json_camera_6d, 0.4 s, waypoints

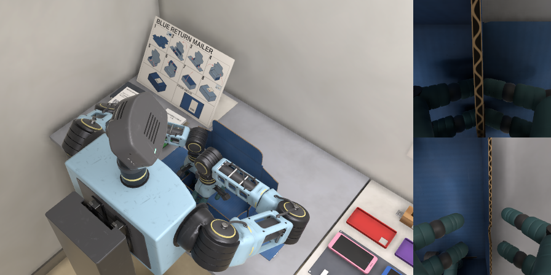R 4 215 1569, -1 65 76, -70 54 -46, 38, tips 19 -25 113, 19 29 126, -19 25 114, -19 -24 113. L -39 157 1707, -3 67 74, -73 -53 44, 0, tips 18 6 106, 19 -7 107, -19 -5 107, -19 7 107. Base. Camera 1410, 0 -64 -77
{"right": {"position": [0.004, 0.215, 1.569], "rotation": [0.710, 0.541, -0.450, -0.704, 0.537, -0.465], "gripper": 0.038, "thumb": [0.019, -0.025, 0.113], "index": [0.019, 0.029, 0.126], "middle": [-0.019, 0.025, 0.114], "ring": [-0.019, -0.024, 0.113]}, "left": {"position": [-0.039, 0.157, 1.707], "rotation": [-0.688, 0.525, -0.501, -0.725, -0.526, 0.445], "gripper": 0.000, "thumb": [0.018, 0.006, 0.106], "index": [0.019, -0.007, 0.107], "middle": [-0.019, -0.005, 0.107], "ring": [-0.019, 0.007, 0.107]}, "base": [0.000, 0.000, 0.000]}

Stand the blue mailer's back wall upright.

{"right": {"position": [0.052, 0.218, 1.525], "rotation": [0.360, 0.736, -0.574, -0.931, 0.248, -0.268], "gripper": 0.034, "thumb": [0.019, -0.025, 0.110], "index": [0.019, 0.026, 0.109], "middle": [-0.019, 0.025, 0.109], "ring": [-0.019, -0.025, 0.109]}, "left": {"position": [-0.040, 0.166, 1.718], "rotation": [-0.688, 0.555, -0.467, -0.726, -0.527, 0.442], "gripper": 0.000, "thumb": [0.018, -0.003, 0.100], "index": [0.019, 0.008, 0.095], "middle": [-0.019, 0.010, 0.093], "ring": [-0.019, -0.009, 0.094]}, "base": [0.000, 0.000, 0.000]}
